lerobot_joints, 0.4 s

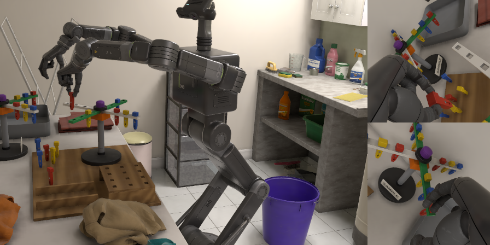R joints 131 68 -121 89 92 -62 20, 528 -435 1123, 0 0 -100, 100 0 0, 44, tips 15 18 124, 24 76 126, 6 76 125, -10 40 66, -22 39 60. L joints 112 6 -104 66 122 -48 -17, 542 -120 1117, 5 -5 -100, -35 93 -6, 8, tips 16 -30 124, 17 -60 125, 6 -45 63, -10 -43 56, -22 -42 51. Torso joints 317. Base. Camera 1043 1523 1542, -51 -81 -30, -85 52 4
{"right_j1.pos": 131.1, "right_j2.pos": 68.0, "right_j3.pos": -120.7, "right_j4.pos": 88.6, "right_j5.pos": 92.0, "right_j6.pos": -61.8, "right_j7.pos": 19.7, "right_grip.pos": 45, "right_thumb_x.pos": 15.1, "right_thumb_y.pos": 17.7, "right_thumb_z.pos": 124.1, "right_index_x.pos": 23.7, "right_index_y.pos": 76.5, "right_index_z.pos": 125.7, "right_middle_x.pos": 6.2, "right_middle_y.pos": 76.4, "right_middle_z.pos": 125.2, "right_ring_x.pos": -9.7, "right_ring_y.pos": 40.0, "right_ring_z.pos": 65.8, "right_little_x.pos": -21.7, "right_little_y.pos": 39.4, "right_little_z.pos": 59.6, "left_j1.pos": 111.8, "left_j2.pos": 5.9, "left_j3.pos": -104.0, "left_j4.pos": 65.6, "left_j5.pos": 122.3, "left_j6.pos": -48.2, "left_j7.pos": -16.9, "left_grip.pos": 8, "left_thumb_x.pos": 16.0, "left_thumb_y.pos": -29.7, "left_thumb_z.pos": 124.2, "left_index_x.pos": 16.7, "left_index_y.pos": -60.3, "left_index_z.pos": 125.5, "left_middle_x.pos": 6.3, "left_middle_y.pos": -44.6, "left_middle_z.pos": 62.6, "left_ring_x.pos": -10.5, "left_ring_y.pos": -43.1, "left_ring_z.pos": 55.6, "left_little_x.pos": -21.9, "left_little_y.pos": -41.6, "left_little_z.pos": 51.0, "t1.pos": 317.4, "forward.pos": 0.0, "left.pos": 0.0, "turn_left.pos": 0.0}

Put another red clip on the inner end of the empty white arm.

{"right_j1.pos": 131.0, "right_j2.pos": 67.8, "right_j3.pos": -120.7, "right_j4.pos": 88.6, "right_j5.pos": 92.0, "right_j6.pos": -61.7, "right_j7.pos": 19.8, "right_grip.pos": 46, "right_thumb_x.pos": 14.7, "right_thumb_y.pos": 17.0, "right_thumb_z.pos": 124.9, "right_index_x.pos": 23.6, "right_index_y.pos": 77.1, "right_index_z.pos": 125.7, "right_middle_x.pos": 6.0, "right_middle_y.pos": 76.7, "right_middle_z.pos": 125.2, "right_ring_x.pos": -9.7, "right_ring_y.pos": 40.0, "right_ring_z.pos": 65.8, "right_little_x.pos": -21.4, "right_little_y.pos": 39.3, "right_little_z.pos": 59.1, "left_j1.pos": 121.3, "left_j2.pos": -2.5, "left_j3.pos": -108.7, "left_j4.pos": 74.1, "left_j5.pos": 115.2, "left_j6.pos": -44.5, "left_j7.pos": 15.5, "left_grip.pos": 0, "left_thumb_x.pos": 18.3, "left_thumb_y.pos": -46.9, "left_thumb_z.pos": 119.1, "left_index_x.pos": 18.7, "left_index_y.pos": -44.3, "left_index_z.pos": 119.6, "left_middle_x.pos": 6.3, "left_middle_y.pos": -44.7, "left_middle_z.pos": 62.5, "left_ring_x.pos": -10.7, "left_ring_y.pos": -43.4, "left_ring_z.pos": 55.3, "left_little_x.pos": -21.5, "left_little_y.pos": -41.5, "left_little_z.pos": 51.0, "t1.pos": 317.7, "forward.pos": -0.2, "left.pos": -0.1, "turn_left.pos": 0.0}
